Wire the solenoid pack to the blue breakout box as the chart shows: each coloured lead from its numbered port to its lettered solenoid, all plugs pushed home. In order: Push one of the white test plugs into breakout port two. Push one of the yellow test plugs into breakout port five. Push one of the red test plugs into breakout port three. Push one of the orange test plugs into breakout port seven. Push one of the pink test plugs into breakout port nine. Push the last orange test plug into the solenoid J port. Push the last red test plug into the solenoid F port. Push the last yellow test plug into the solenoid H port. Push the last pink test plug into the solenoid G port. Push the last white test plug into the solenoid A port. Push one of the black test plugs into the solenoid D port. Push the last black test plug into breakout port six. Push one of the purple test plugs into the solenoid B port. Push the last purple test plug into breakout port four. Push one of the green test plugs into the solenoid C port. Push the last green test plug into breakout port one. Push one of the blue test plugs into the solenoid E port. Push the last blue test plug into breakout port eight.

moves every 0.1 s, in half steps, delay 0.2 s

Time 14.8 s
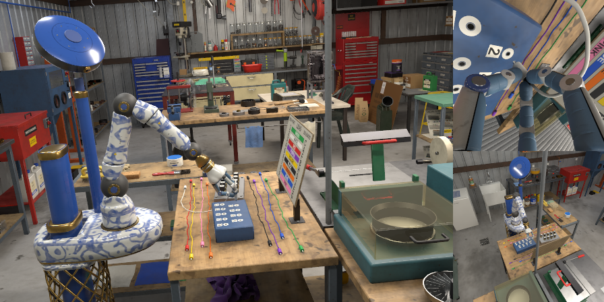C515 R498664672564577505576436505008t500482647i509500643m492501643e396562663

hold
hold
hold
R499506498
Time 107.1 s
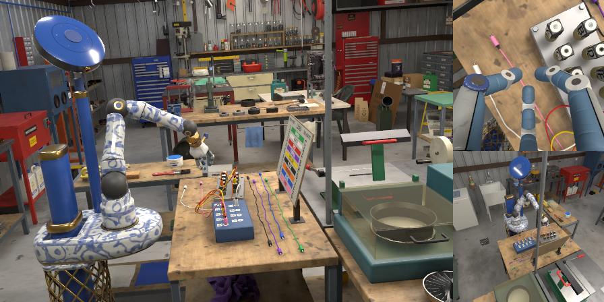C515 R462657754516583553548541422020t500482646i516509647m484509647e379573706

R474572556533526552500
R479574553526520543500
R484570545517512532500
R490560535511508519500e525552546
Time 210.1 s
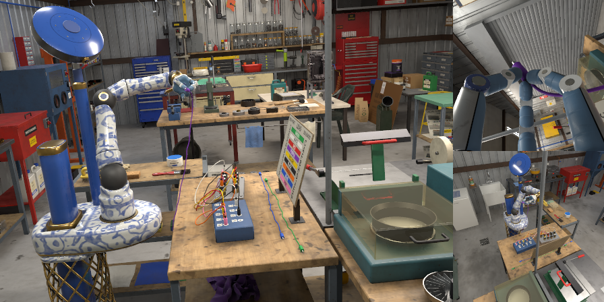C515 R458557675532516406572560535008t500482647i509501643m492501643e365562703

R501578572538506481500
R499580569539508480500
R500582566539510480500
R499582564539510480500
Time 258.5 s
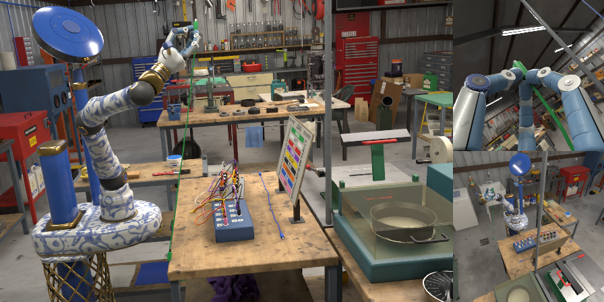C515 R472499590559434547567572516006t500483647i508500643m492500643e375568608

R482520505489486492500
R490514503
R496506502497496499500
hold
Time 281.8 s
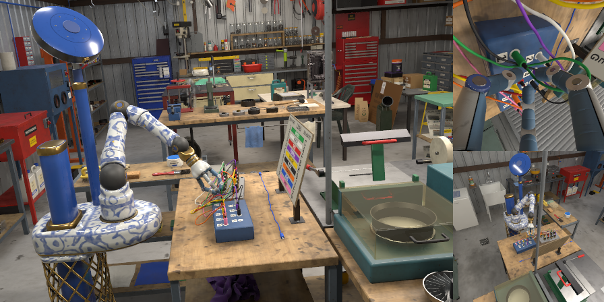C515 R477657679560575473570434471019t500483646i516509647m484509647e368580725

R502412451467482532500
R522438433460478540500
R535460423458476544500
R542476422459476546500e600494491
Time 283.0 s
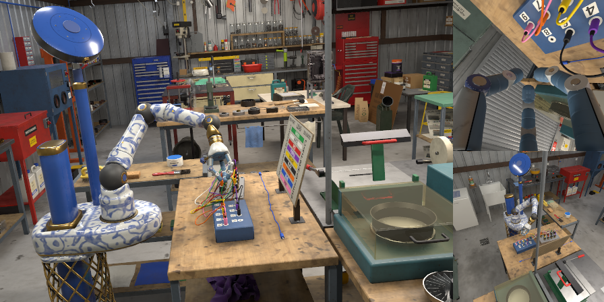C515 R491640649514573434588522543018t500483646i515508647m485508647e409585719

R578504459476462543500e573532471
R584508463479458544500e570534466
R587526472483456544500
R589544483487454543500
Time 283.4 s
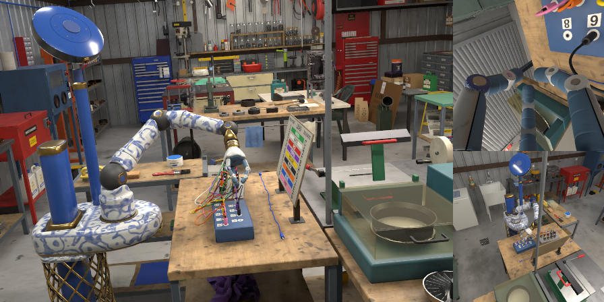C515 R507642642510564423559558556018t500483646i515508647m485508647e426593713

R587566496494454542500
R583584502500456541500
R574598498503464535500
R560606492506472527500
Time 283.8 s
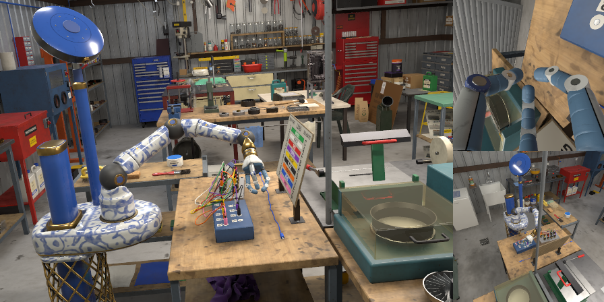C515 R526654639514561422515576563018t500483646i515508647m485508647e441603702

R541594487505480518500
R526576481503488510500
R515558482502494504500e516540484
R508542486e510528492
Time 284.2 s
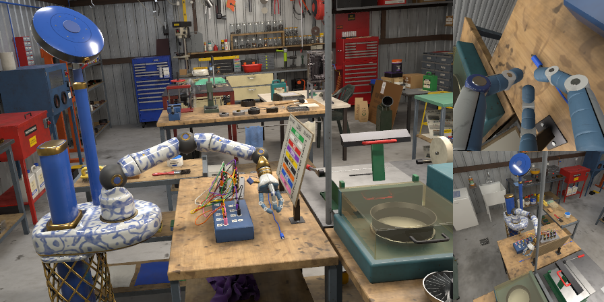C515 R537675636514566426488575565018t500483646i515508647m485508647e450616692

R504522491502498499500e504514498
Re500502500
hold
hold
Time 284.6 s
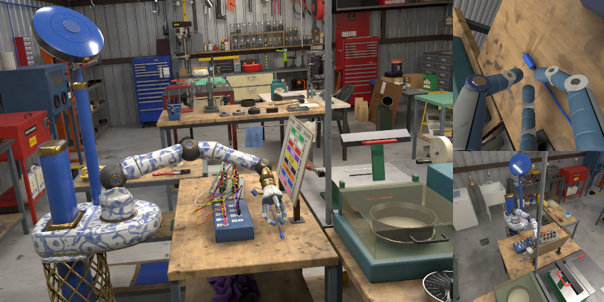C515 R539683633515567427486574565018t500483646i515508647m485508647e452620691

R502504495
R502508487
R503512485
R502516483500498500500
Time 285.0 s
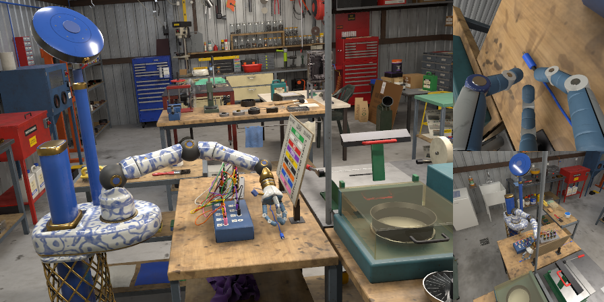C515 R539684633515567427486574565018t500483646i515508647m485508647e452621690

R503520480
R503524480
R504522486
R501520490
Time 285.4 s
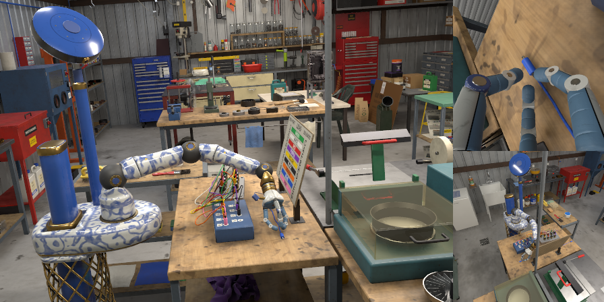C515 R540688629515567427486574565018t500483646i515508647m485508647e453623688

R499516494
R501512497
hold
R499508498i500504501m499504501
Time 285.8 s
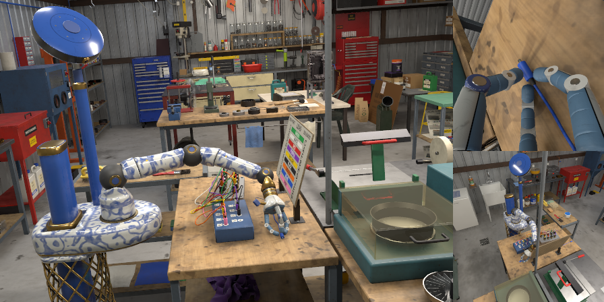C515 R540691627516567427486574565016t500483646i515506646m485506646e454625687

hold
Ri500506501m499506501
Ri489497498m511497498
Ri482493490m518493490
R501506497i483494490
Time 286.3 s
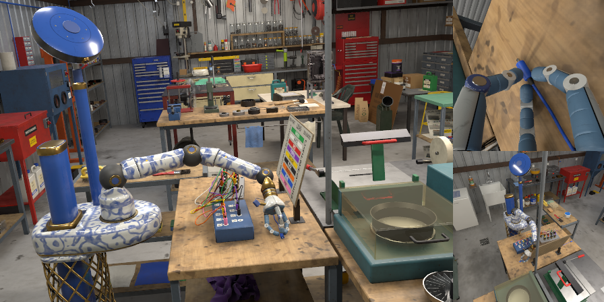C515 R540691627516567427486574565015t500483646i514505646m486505646e454625687

Ri489498493m511498493
Ri489500494m511501495
Rm510502495
hold
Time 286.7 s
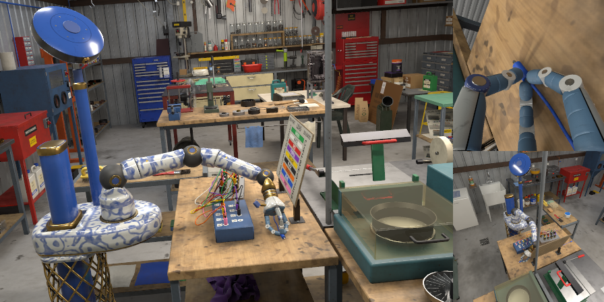C515 R540692627516567427486574565007t500483646i509501643m491501643e454626686

hold
hold
hold
Ri483494489m517494489
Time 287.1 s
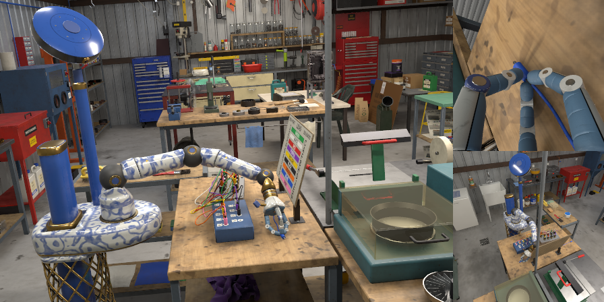C515 R540692627516567427486574565007t500483646i509502643m491502643e454626686

Ri482494488
hold
Rm517496490
Ri483496489
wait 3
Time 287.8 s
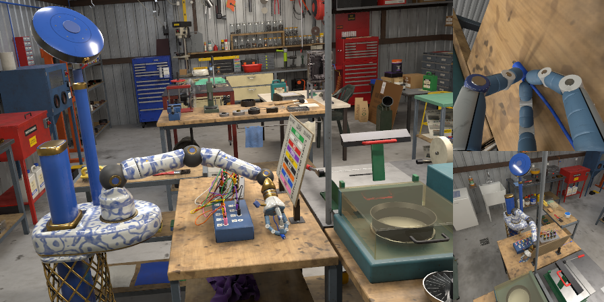C515 R540692627516567427486574565007t500483647i508501643m491501643e454626686

hold
R500474496499498498500
R499448489499494498500
R497430474495488496500
R500420459492484493500
R501412447488478491500
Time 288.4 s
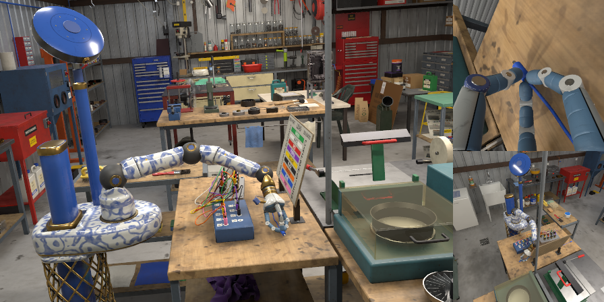C515 R540685625519566427485575564007t500483647i508501643m491501643e452617688

R500406434484474488500e474436515
R500406429481472486500e475448514
R500408429476472486500
R501406431472474483500
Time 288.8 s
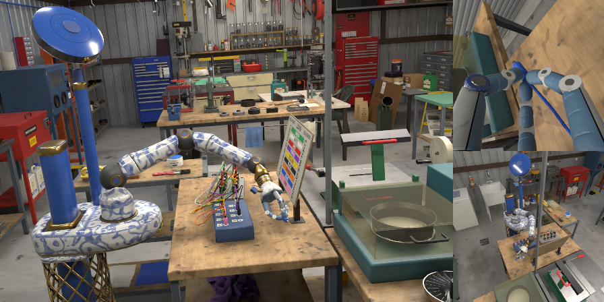C515 R541665612537556426481582553007t500483647i508501643m491501643e447604691

R500404434470476482500
R501400440469480481500
R501396447468484479500
R501392456467488477500
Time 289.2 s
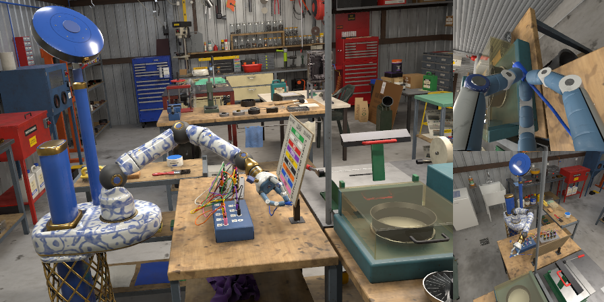C515 R542643597557535426483593531007t500483647i508501643m491501643e444600692

R501388465467492477500
R502386474469494476500
R502384478470496478500
R502382483471498477500
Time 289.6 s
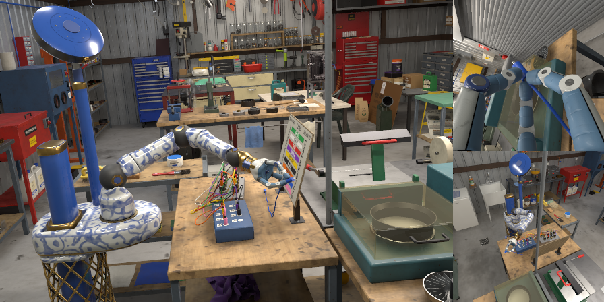C515 R542618588567508426497600508007t500482647i508501643m491501643e447608695

R500382488474498478500e516532484
R501382493477498479500e515522478
R501378493478500480500
R502380495479500482500
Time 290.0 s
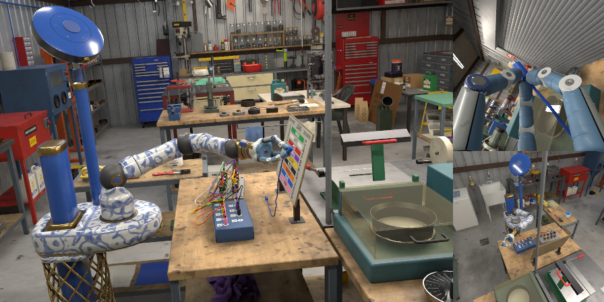C515 R543595585568486428510599491007t500482647i508501643m491501643e449613693

R501382497480500481500
R502382499481500483500
R502382499482500485500
R500388500485500485500
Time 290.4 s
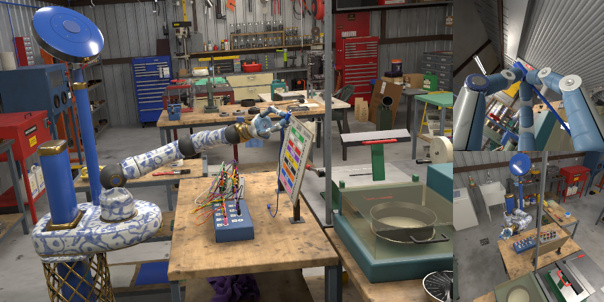C515 R542564584564465432524594475007t500482647i508501643m491501643e452613683

R500398500488498486500
R502414499489498488500
R502432499491500491500
R501450502492500493500
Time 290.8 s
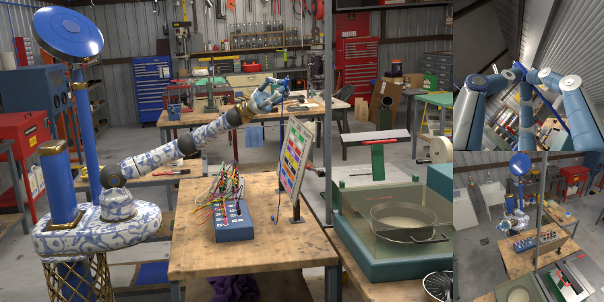C515 R542540584560452436533588466007t500482647i508501643m491501643e453608673

R501466502
R502484499
hold
hold
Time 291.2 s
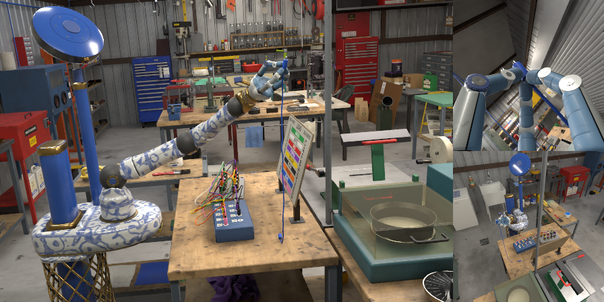C515 R543531584558448438536585462007t500482647i508501643m491501643e453605668

hold
R499500498499500498500
hold
R500500500
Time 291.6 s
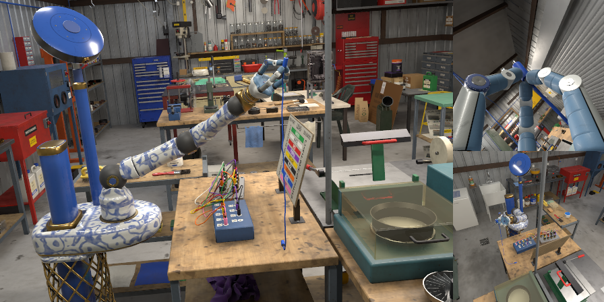C515 R543531584558447438536585462007t500482647i508501643m491501643e453606667

hold
hold
hold
hold
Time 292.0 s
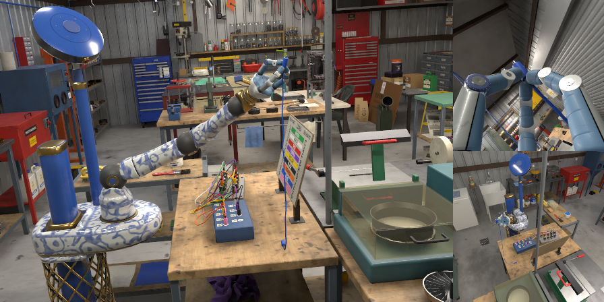C515 R543531584558447439537585462007t500482647i508501643m491501643e453606667

hold
hold
hold
hold
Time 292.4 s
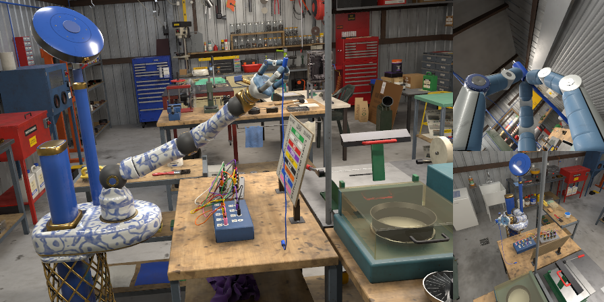C515 R543531584558447439537585462007t500482647i508501643m491501643e453606667

hold
hold
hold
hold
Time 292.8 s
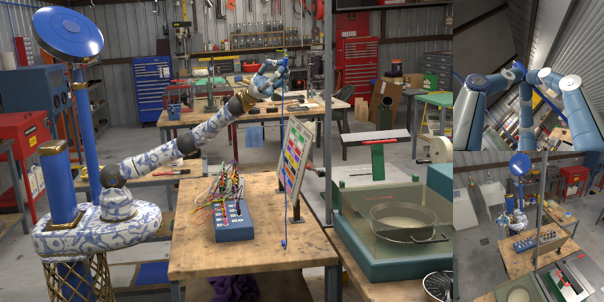C515 R543531584558447439537585462007t500482647i508501643m491501643e453606667

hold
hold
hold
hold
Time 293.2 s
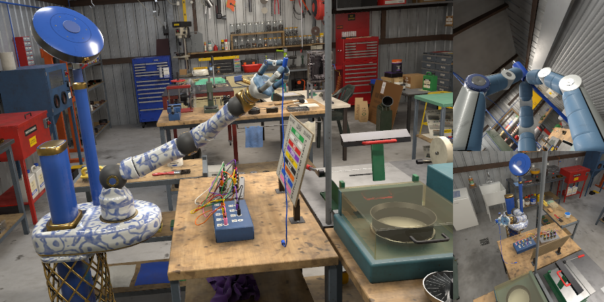C515 R543531584558447439537585462007t500482647i508501643m491501643e453606667

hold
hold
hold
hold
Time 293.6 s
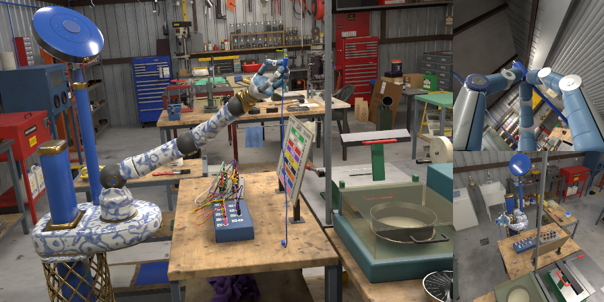C515 R543531584558447439537585462007t500482647i508501643m491501643e453606667

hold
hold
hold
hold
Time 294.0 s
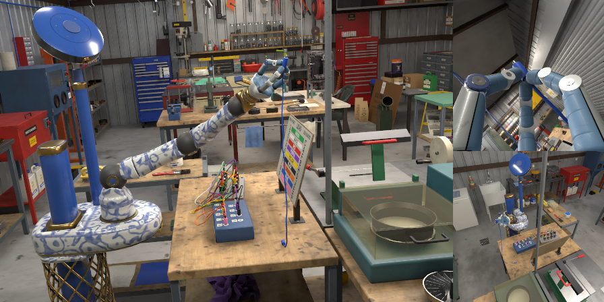C515 R543531584558447439537585462007t500482647i508501643m491501643e453606667

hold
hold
R498496513502496504500
R494492526503492505500
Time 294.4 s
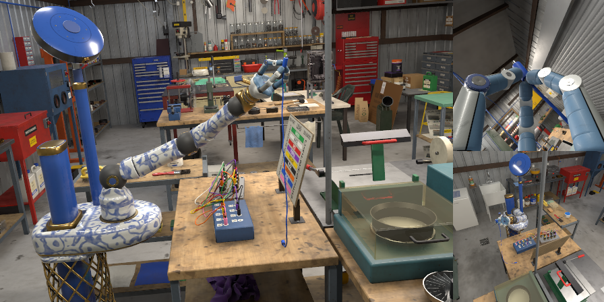C515 R543531584558447439537585462007t500482647i508501643m491501643e453606667

R492486534503490505500
R493486536503490505500
R492482539503492505500
R494474542503492505500
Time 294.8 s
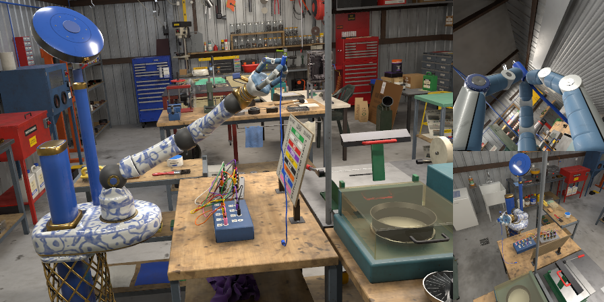C515 R542528590563449441536586465007t500482647i508501643m491501643e449599675

R493468541503490505500
R493464536504490503500
R493460533504490503500
R496456530503490505500
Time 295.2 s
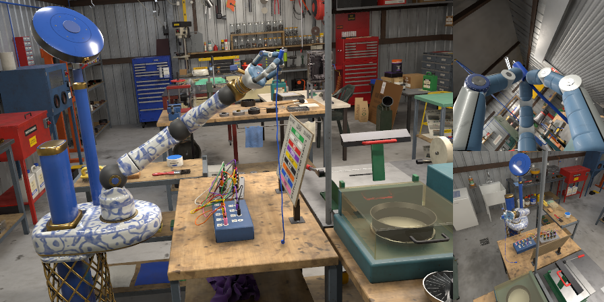C515 R540523599569453445536588469007t500482647i508501643m491501643e442589681

R494454526503490505500
R494452522504490503500
R497452515505490502500
R499452510504490503500
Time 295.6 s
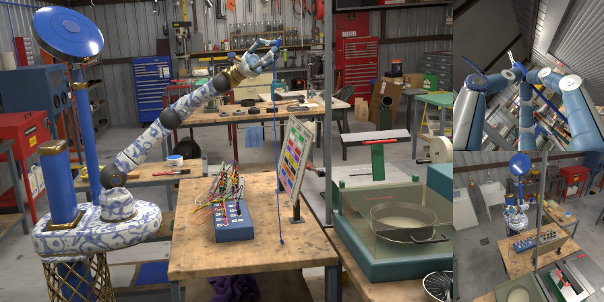C515 R539513605573456449536590473007t500482647i508501643m491501643e434577679

R497454506503490501500
R496460502504490500500
R500472496504490500500
R498478488504490500500
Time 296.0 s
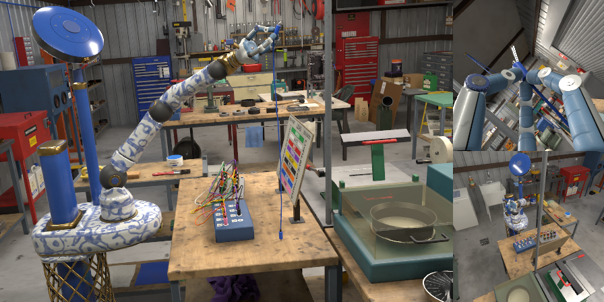C515 R539504607577457452537590478007t500482647i508501643m491501643e428570671

R492482486504490500500
R484482484504490500500
R480484484504490500500
R479486482504488500500
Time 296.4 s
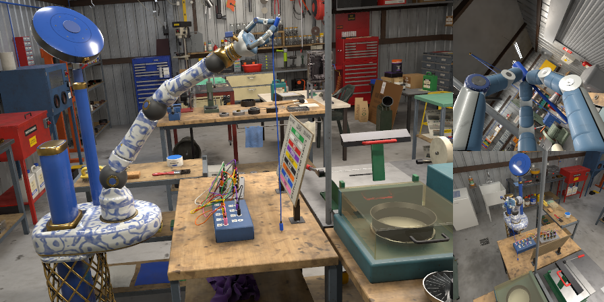C515 R538498605580459456538591485007t500482647i508501643m491501643e422565659

R479488482504488500500
R475486480504486498500
R470492478503482496500
R461498478502476492500
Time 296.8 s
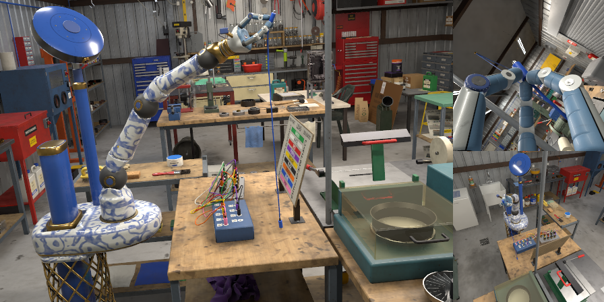C515 R533495601583460461540591491007t500482647i508501643m491501643e415561650

R454500482498470488500e436478462
R447504483496466484500e442484466
R441506480494462481500e455490472
R437508478493460479500
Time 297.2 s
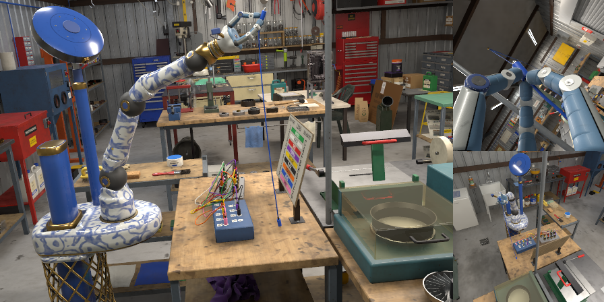C515 R524494595585453476548588499007t500482647i508500642m492501643e402557643

R434506475494460481500
R427504476493464483500
R427504483494470489500
R426504491494478494500
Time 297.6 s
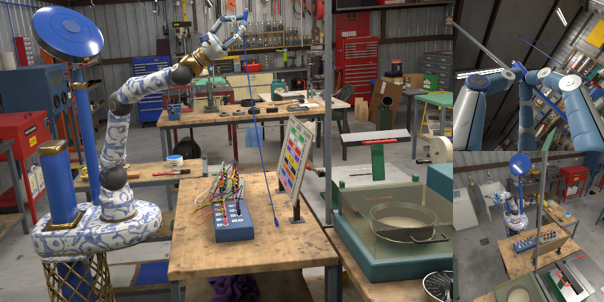C515 R509494591580440502560579510006t500482647i508500642m492500643e396556638

R428502494495484498500
R431500495496488502500m515498491
R439502497497490504500
R442502498498492505500
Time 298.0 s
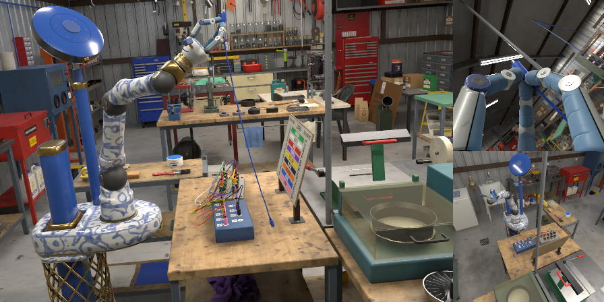C515 R492494590576437516561578516005t500483647i507500642m493500642e390554639

R449510499498492505500
R456518499497492504500
R463522500497494504500
R469522501498494505500
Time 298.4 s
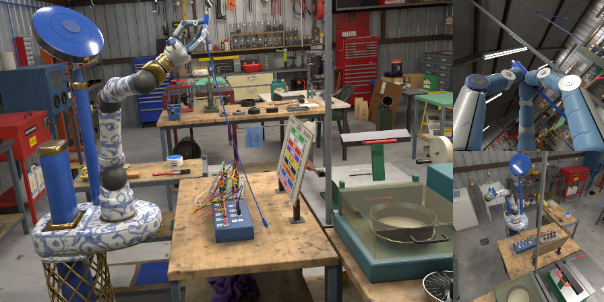C515 R480496590577440521557580518005t500483647i507500642m493500642e385553643

R474520503496494505500
R481520503496494505500
R489522501494494506500
R494518501493494504500
